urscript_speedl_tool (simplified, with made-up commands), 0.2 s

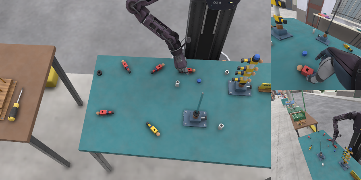R 181 1341 808, 38 92 1, 4 0 -100, 35, tips 13 6 105, 13 72 105, 5 36 62, -8 34 55, -18 33 50. Base. Camera 1394, -7 89 45, 100 8 0

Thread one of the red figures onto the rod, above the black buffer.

speedl(in_tool([0.005, -0.021, 0.033, 0.00, 0.00, -0.02]), a=5)
rq_move(144)
set_thumb([0.000, 0.000, 0.000])
set_index([0.000, 0.000, 0.000])
set_middle([0.000, 0.000, 0.000])
set_ring([0.000, 0.000, 0.000])
set_little([0.000, 0.000, 0.000])
set_base([0.000, 0.000, 0.00])
